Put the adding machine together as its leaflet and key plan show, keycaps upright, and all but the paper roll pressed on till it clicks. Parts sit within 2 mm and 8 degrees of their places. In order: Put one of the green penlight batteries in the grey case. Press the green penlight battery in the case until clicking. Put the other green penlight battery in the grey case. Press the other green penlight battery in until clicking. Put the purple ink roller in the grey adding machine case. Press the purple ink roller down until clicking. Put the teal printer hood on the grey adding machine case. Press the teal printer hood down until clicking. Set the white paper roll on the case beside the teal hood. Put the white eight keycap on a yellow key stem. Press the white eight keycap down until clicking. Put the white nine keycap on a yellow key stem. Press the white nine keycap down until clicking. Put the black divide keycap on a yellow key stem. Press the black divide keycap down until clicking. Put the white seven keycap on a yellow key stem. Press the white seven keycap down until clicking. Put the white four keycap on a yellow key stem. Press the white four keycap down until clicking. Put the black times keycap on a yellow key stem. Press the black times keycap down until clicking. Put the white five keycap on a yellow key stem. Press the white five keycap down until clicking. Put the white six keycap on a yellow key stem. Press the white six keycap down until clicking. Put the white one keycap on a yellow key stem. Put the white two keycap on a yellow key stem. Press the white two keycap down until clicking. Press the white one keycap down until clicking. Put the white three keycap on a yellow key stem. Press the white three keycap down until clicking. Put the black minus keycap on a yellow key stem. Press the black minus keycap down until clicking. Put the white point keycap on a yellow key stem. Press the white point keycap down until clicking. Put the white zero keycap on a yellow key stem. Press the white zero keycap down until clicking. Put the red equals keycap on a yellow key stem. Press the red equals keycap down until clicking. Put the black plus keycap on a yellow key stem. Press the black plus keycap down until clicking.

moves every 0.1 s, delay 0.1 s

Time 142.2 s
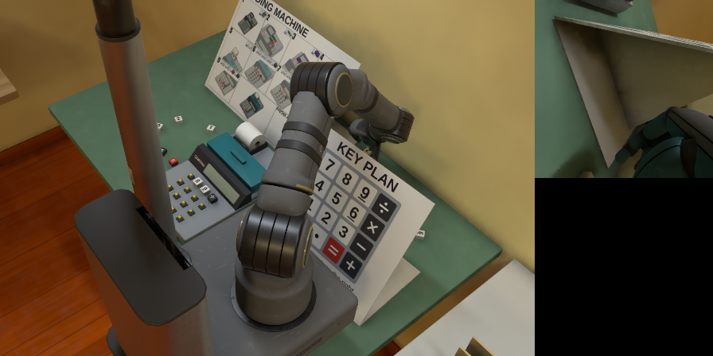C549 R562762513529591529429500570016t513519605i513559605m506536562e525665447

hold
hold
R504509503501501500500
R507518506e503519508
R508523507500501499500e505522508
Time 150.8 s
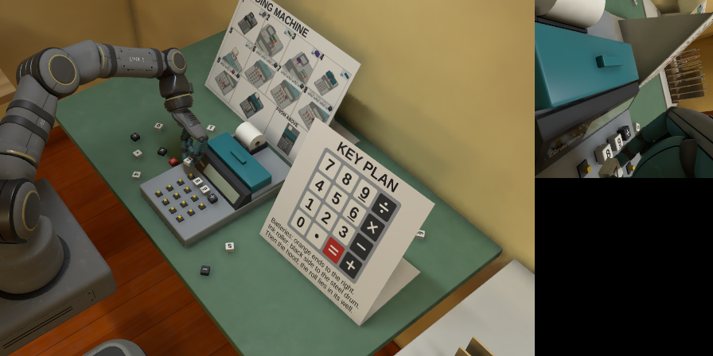C549 R458756491472591469574500433005t513528605i513553605m506538553e404676467

R503508492500513500500
hold
hold
hold
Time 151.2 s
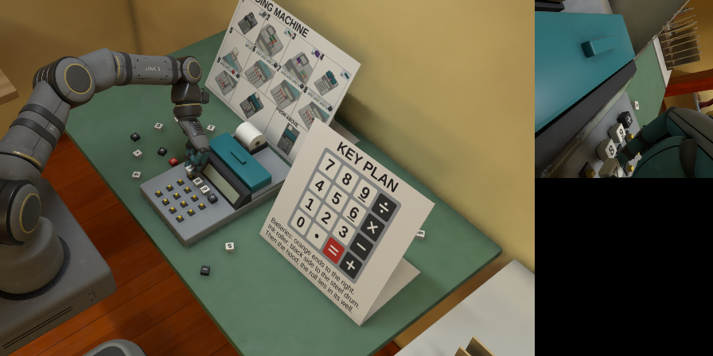C549 R459759489467591474562500421005t514528605i513553605m506538553e410681467

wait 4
R499504500501499501500
R499508500501498501500
R499509500
R500508500
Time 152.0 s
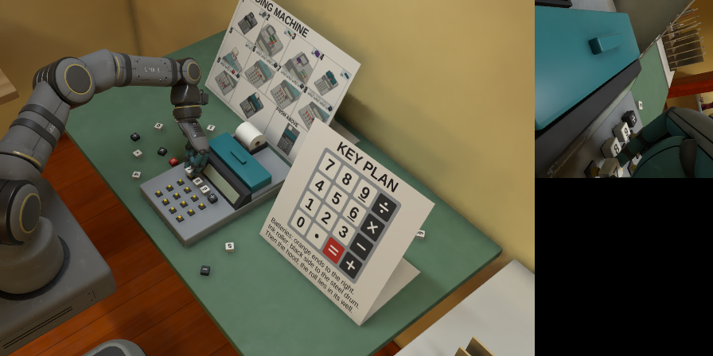C549 R459760489467591474563501422005t514528605i513553605m506538553e410681467

R500505500
R501503500
hold
R500501499
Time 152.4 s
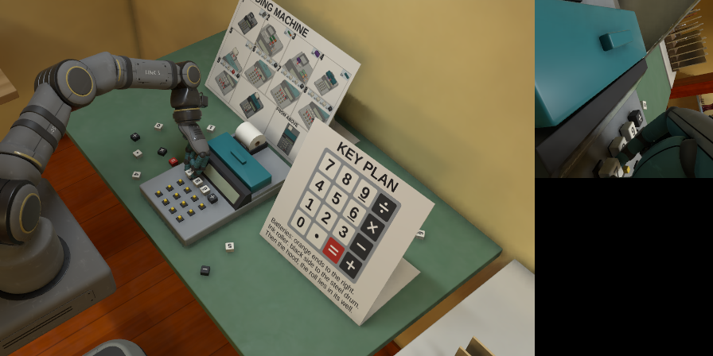C549 R459762489467591474563501422005t514528605i513553605m506538553e410682467

hold
hold
hold
Rt500509497i501492498
Rt500503499i500497499
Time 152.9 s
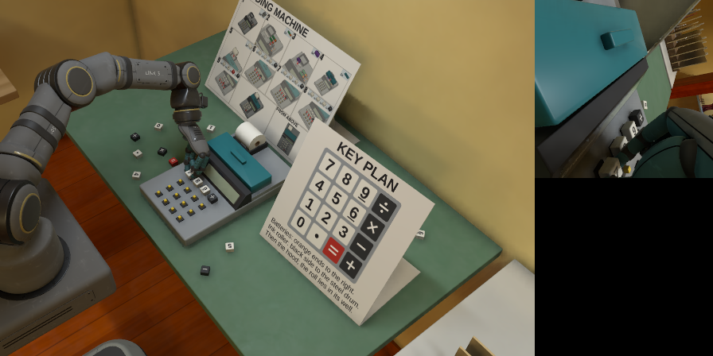C549 R458763489467591474563501422005t514528605i513553605m506538553e410682467

Rt500499500i500501500
Rt500499500i500501500
Rt500498500i500502500
Rt500497500i500502500
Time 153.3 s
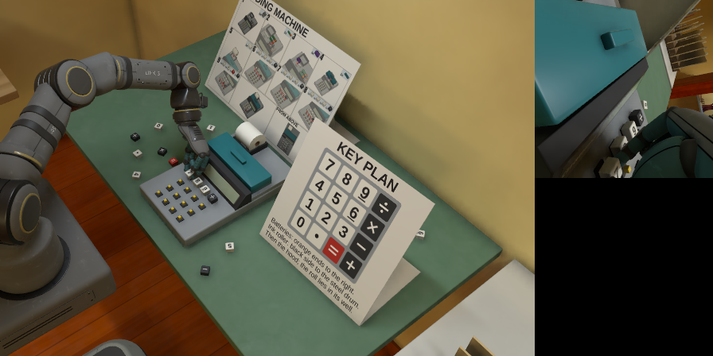C549 R458763489467591474563501422007t514527605i513555605m506538553e410682467

Rt500497500i500503500
hold
Ri500504500
hold
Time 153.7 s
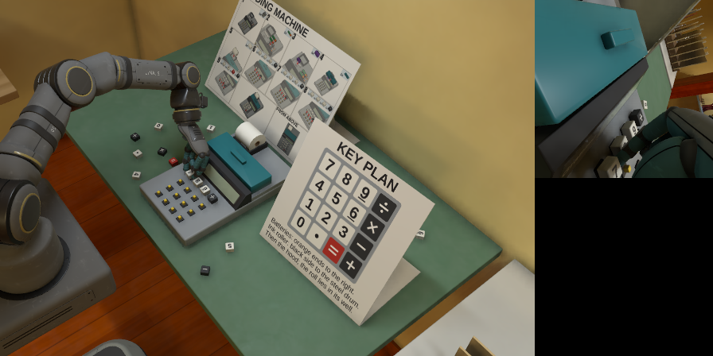C549 R458763489467591474563501422011t513524605i513556605m506538553e410682467

hold
R502499499i500504500
R502497499501500498500
R500492498508500490500i500504501
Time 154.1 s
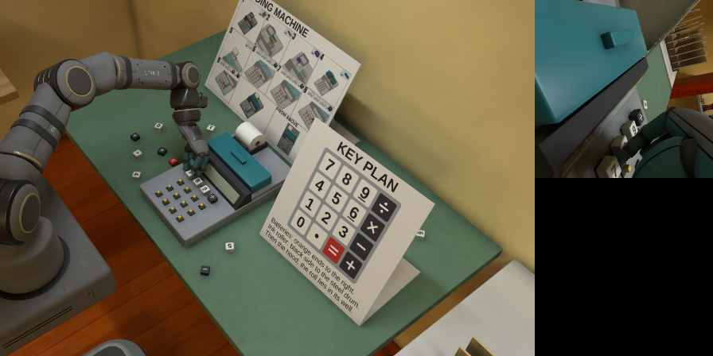C549 R458762489467591474563501422011t513523605i513557605m506538553e410682467

R498486497515500482500i500505501
R497485494520500476500
R497490493520500475500t499503500i499499500m499499510
R498496494514500482500t499506500i499495500
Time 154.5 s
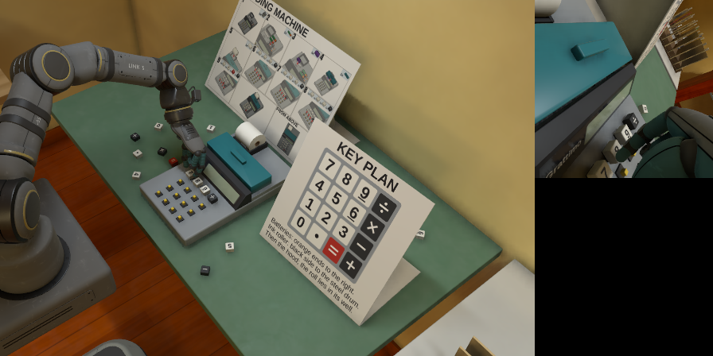C549 R459759489484598488563501422013t513523605i513561605m506538553e400671466

R500500497i500495500
R501502499t500505500i500494500
Rt500505500i500494500
R500502499t500505500i500494500
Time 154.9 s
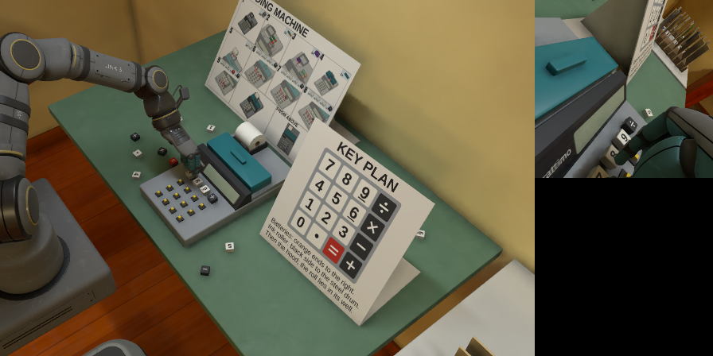C549 R459759488500600500563500422005t513529605i513557605m505536562e392666464

R500502499t500505500i501494500
R501504499t500505500i501494500
R501506499i501494500
R501510499i501494500
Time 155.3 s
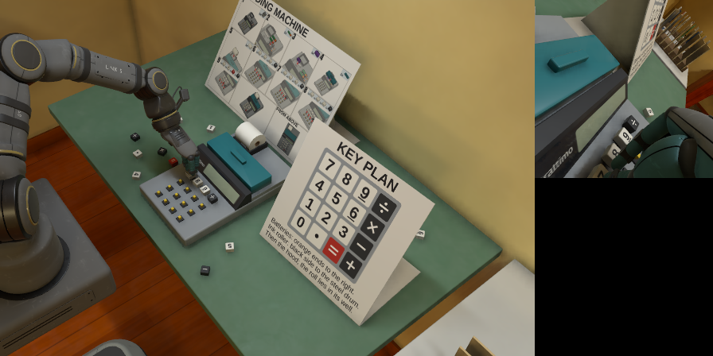C549 R458760488500600500563500422000t513534605i513550606m505536562e392667464

R501513499i501494499
R500513499t500505498
Rt501508497i501492497m501500498
Rt502513496i502488495m501500497
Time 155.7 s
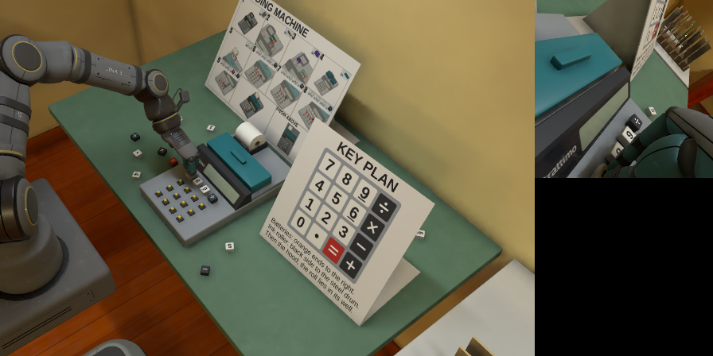C549 R458761488500600501563500423000t512537605i514546606m505536562e392668465

hold
Rm500500497
R501510498t501512496
R501502499t501505498i500493497m500500499
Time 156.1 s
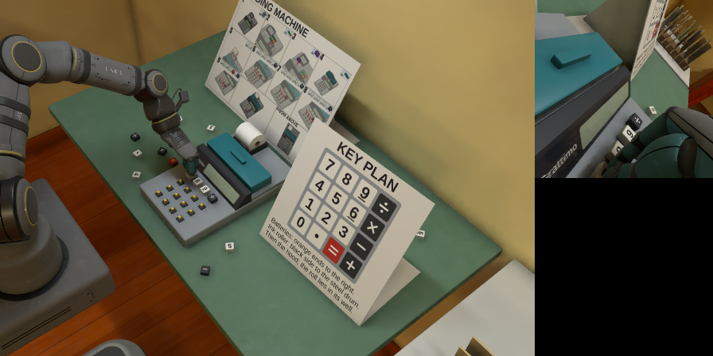C549 R458761488500600501563501423000t513538605i515547606m506537559e392668465

R498493499499498500500t500491500i499504499m500500502
R487486502499490500500t500485500i498512499m500500504
R471481505500481500500t500482500
R453489509500469500500
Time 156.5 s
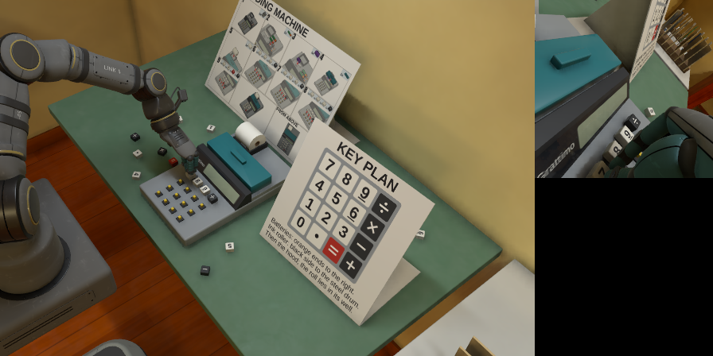C549 R457759488500600500566500425000t513533605i514549605m506536560e390666463

R440499511500461500500i499504500
R437508512500459500500
R442512510500463500500
R457511507500473500500
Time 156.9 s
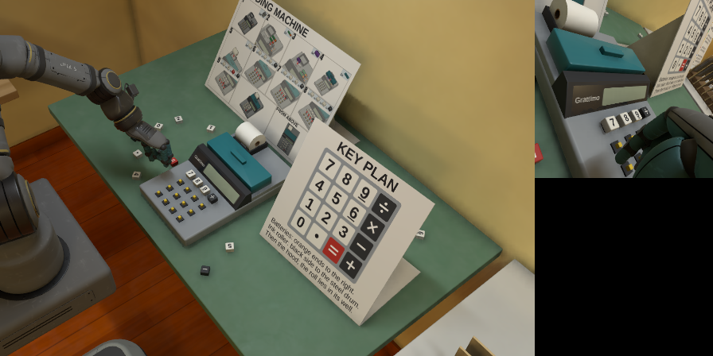C549 R438757492500600500592500460015t513520605i513559605m505537562e375657455

R472509504500484500500
R486505502500493500500
R495502501
hold
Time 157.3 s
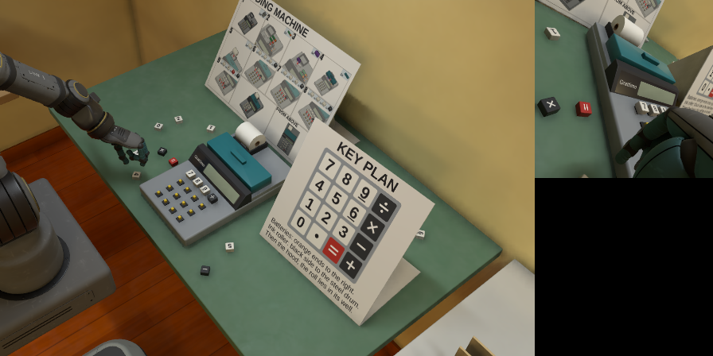C549 R425761494500600500599500485015t513520605i513559605m505537562e367657451

hold
R502511500500500501500
R502522500
R502526500
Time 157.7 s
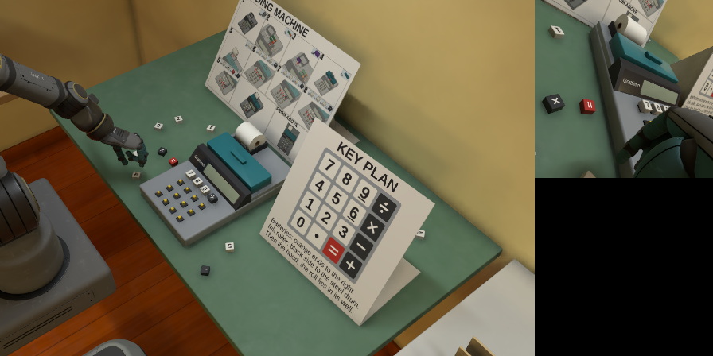C549 R425763494500600500599500485015t513520605i513559605m505537562e367657452

R501522500
R501515499
R501509500500500500500t500504500i500498500
R501504500t500507500i500496500
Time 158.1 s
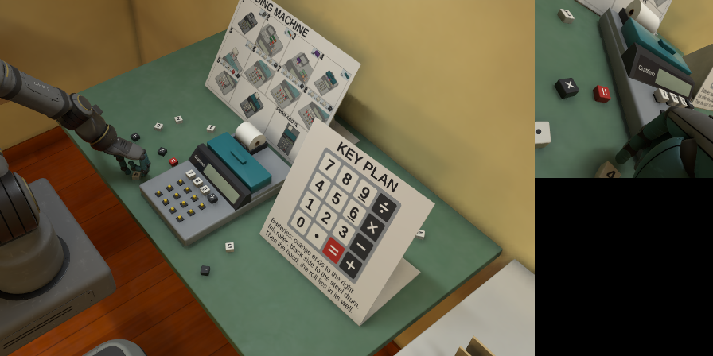C549 R425770495500600500599500485015t513520605i513559605m505537562e367663455

R501502500i500496500
Rt500505500i500496500
Rt500505500i500496500
Rt500503500i501495500
Rt500503499i501497499
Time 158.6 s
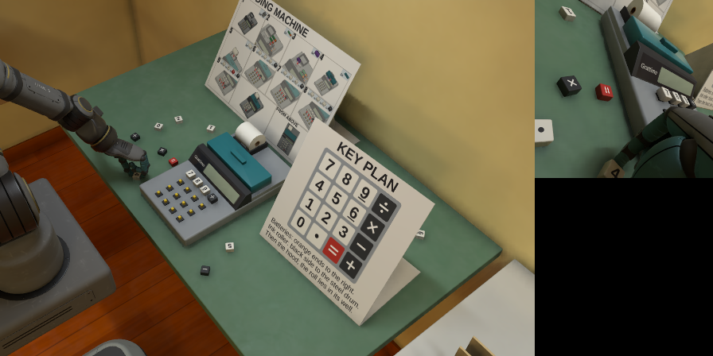C549 R425771495500600500599500485007t513526605i513554606m505537562e367665456

Rt500507497i501494498m500500498
Rt501511496i501490497m500500497
hold
Rm500500497
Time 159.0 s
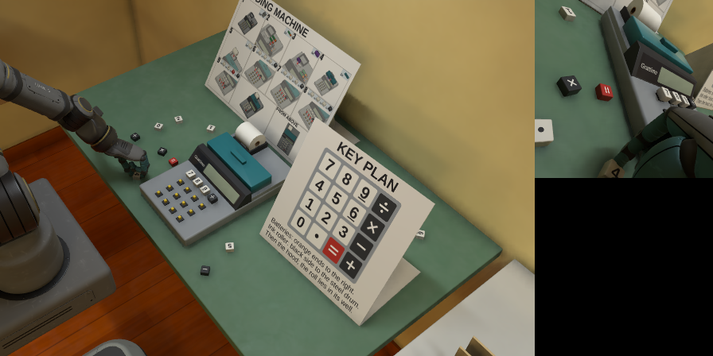C549 R425771495500600500599500485005t513528604i513554605m506537560e367665456

R501495499500499500500i502490497m500500497
R504488498500497500500
R515476496500488500500
R529468493500478500500m500500497
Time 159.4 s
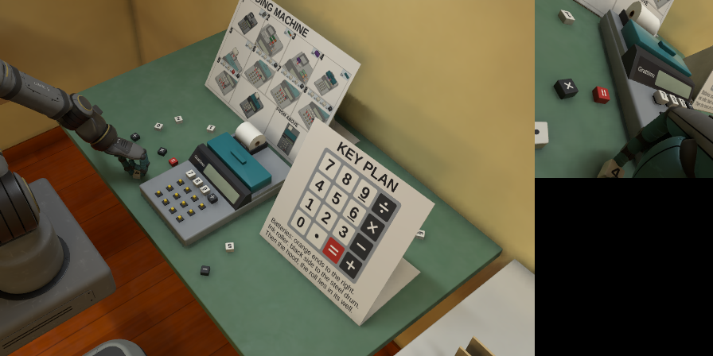C549 R426769494500600500599500488005t513528604i513553605m506537557e367663455

R543469487500466500500
R552475482500458500500
R552485480500457500500m500500498
R547493479500461500500
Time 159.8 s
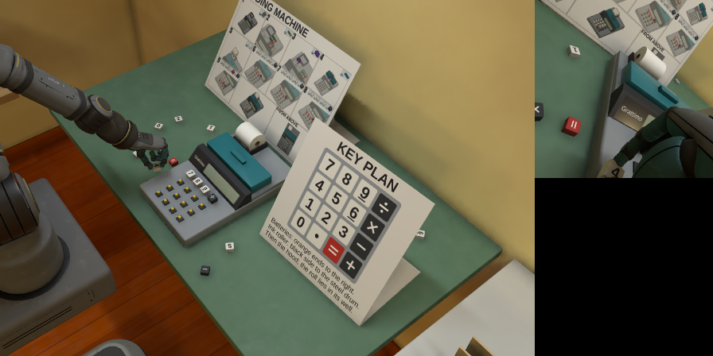C549 R441758490500600500595500530005t513528604i513553605m506537554e373653451

R534500483500471500500
R522503488501481501500
R511503494
hold
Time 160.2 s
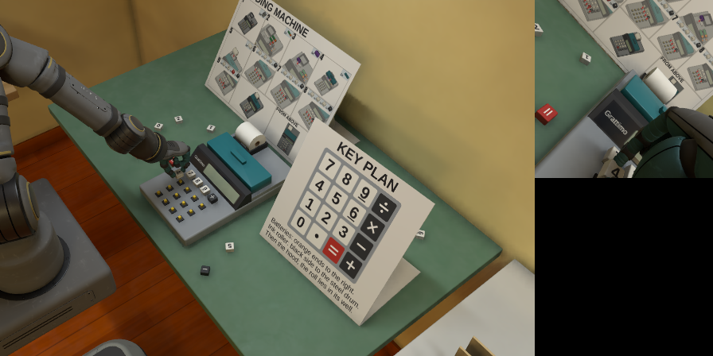C549 R452758484500600500580500561005t513528604i513553605m506537553e385651453

R501500499500500500500
hold
hold
R500504500501502498500
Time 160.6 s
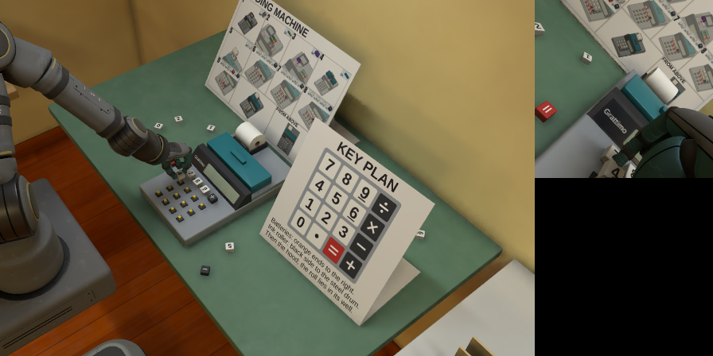C549 R453759484500600500579500561005t513528604i513553605m506537553e386651454

R500507499502503496500
R500509499
R500507499501501498500
R501506500
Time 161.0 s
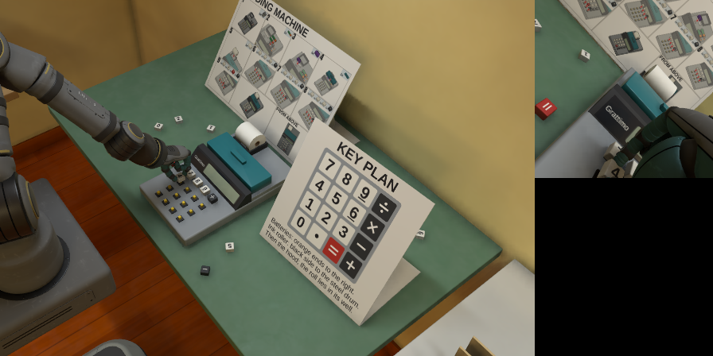C549 R453761484503600501581497559005t513528604i513553605m506537553e382655456

hold
R501502500
hold
Rt502510497m500501499
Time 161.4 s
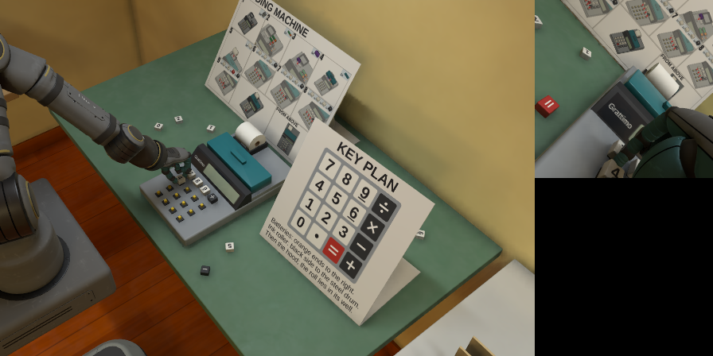C549 R453762484503600501581496559005t513528604i513553605m506537553e381657457

hold
hold
Rt501505499i500495499
Rt499500500i500500501m500499501
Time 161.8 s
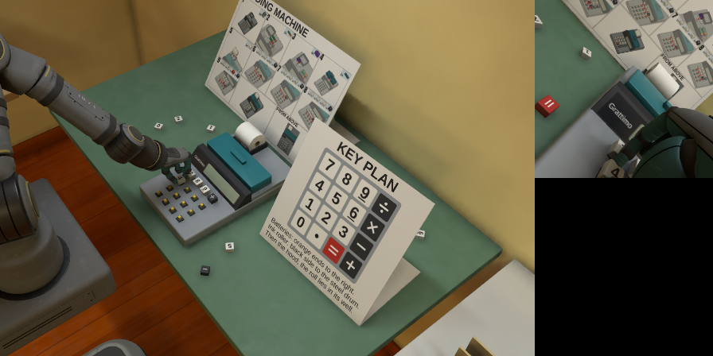C549 R453762484503600502581496559005t514527604i513553605m506538552e381657457

Rt499499500i500501500
Rt499499500i500502500
Rt500498499i500503499
Rt500498500
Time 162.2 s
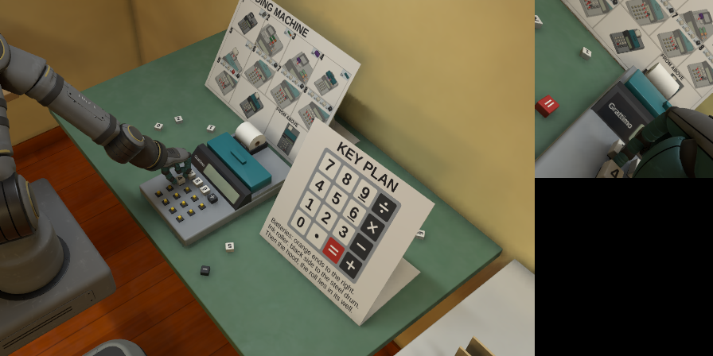C549 R453762484503600502581496559008t513525605i513554605m506537553e381657457

Ri500504500
Rt500499500
Ri500505501
R501499500
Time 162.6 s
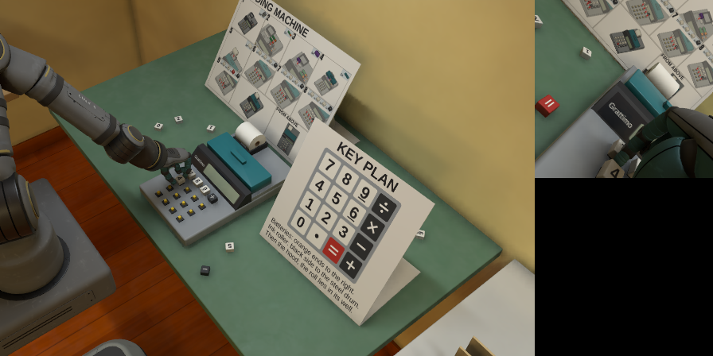C549 R453762484503600501581496559010t513523604i514554605m506537553e381657457

R501495500i500506501
R501489500499500501500
R502487500499500502500i500506501
R504490500499500503500t500499500i500501500m500500502
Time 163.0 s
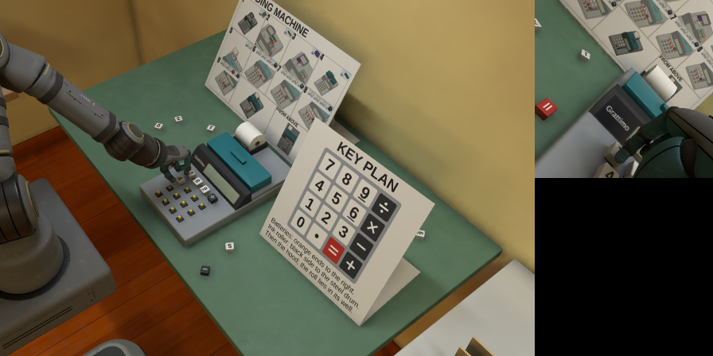C549 R452760484503600501581497559012t513523604i514559605m506537553e381656456

R504495501499500503500t500504500i499495500m500500509
R503499501
R501501500i499495500
R501502500t500503500i500494500
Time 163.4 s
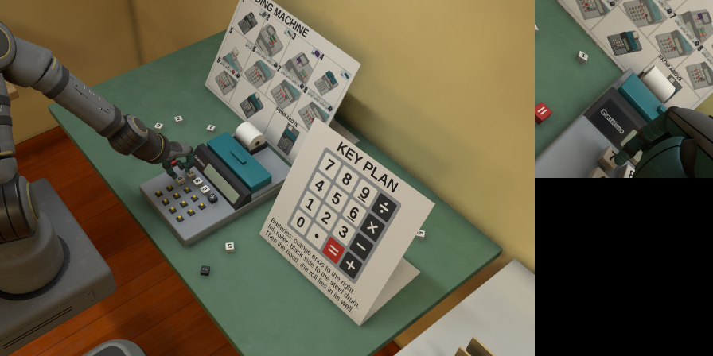C549 R453758484500600500581500559008t513526604i513556606m506536561e386651454

R501502500t500503500i501494500
R501502500i501494500
R501503499t500503500i501493499
R500505499t500503500i501494500
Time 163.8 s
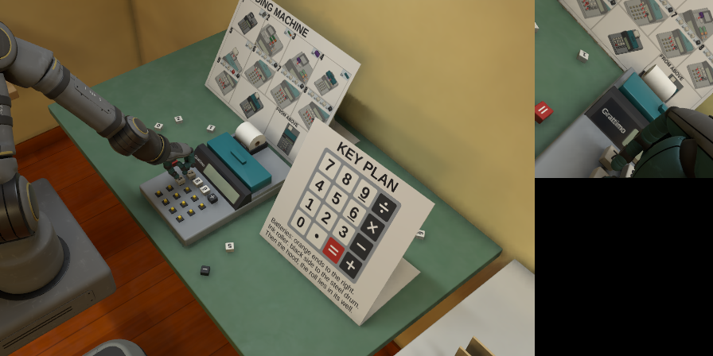C549 R453759484500600500581500559002t513529604i513550606m506537562e386652454

R501508499t500503500i501494500
R500512500t500504500i501495500
R501512499t500504500i500496499
Rt500505500
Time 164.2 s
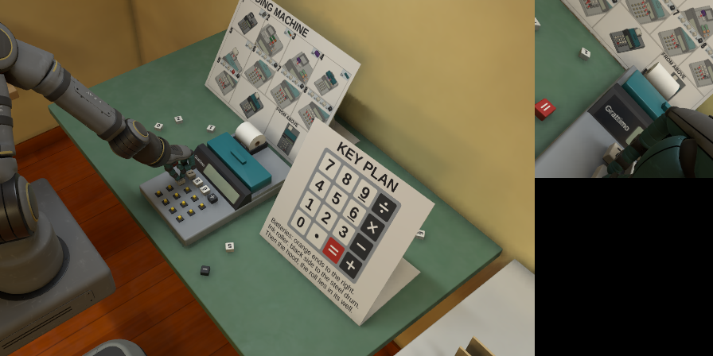C549 R453761484500600500581500559000t513532604i514544606m506537562e386653456

Rt500504500
Rt501502499i501495498
Rt501506498i502491497m500500499
Rm500500497
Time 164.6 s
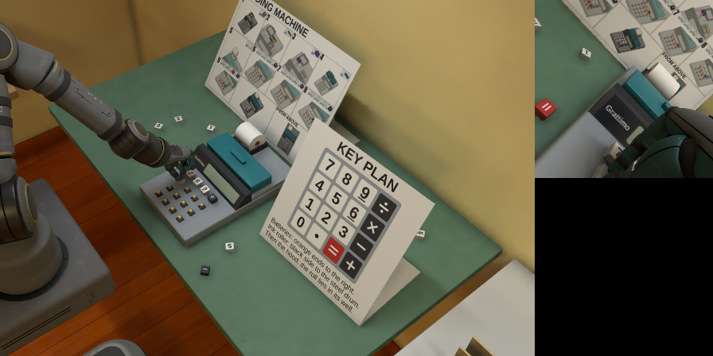C549 R453761484499600501581500559000t513532605i514544606m506537562e387653456

R501507500t501505498i501493498
R500497501499499499500t500498499i499502499m499500500e493500499
R496490509499496499500t499490500i498512500m500500502e495492493
R491483520500492499500t500487501i498519501m500500503e498487489
